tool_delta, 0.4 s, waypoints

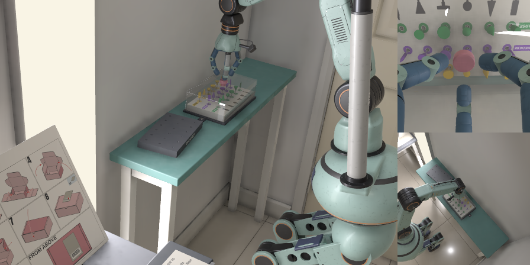R 155 748 1777, -1 100 -1, -86 -1 -51, 38, tips 0 -27 147, 23 13 147, -23 14 147. Base. Camera 872, 4 49 87, 100 -9 0

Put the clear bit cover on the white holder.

R543473445500500500500t500500500i500500500m500500500
